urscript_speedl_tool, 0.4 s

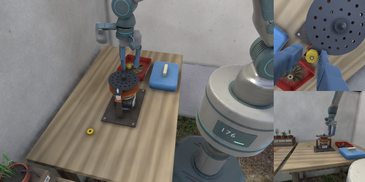R -49 452 626, -4 100 -1, -98 -4 -20, 35. Base. Camera 620, 0 69 72, 100 0 0

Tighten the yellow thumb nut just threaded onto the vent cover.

speedl(in_tool([0.027, -0.013, -0.001, 0.01, 0.10, -2.21]), a=5)
rq_move(156)
set_base([0.000, 0.000, 0.000])
